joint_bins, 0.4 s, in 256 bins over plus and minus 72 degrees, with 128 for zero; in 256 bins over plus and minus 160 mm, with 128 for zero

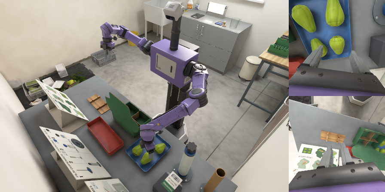R joints 155 78 58 115 -23 -126 57, 413 -337 371, 20 10 -98, -42 91 0, 25. L joints 102 37 60 60 -43 -90 25, 632 330 113, 0 0 -100, 34 94 0, 78. Torso joints 785. Base. Camera 986 694 1066, -48 -53 -70, -73 68 -1

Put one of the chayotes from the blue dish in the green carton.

128 128 128 128 128 128 128 68 118 124 126 122 123 141 117 212 128 128 128 128
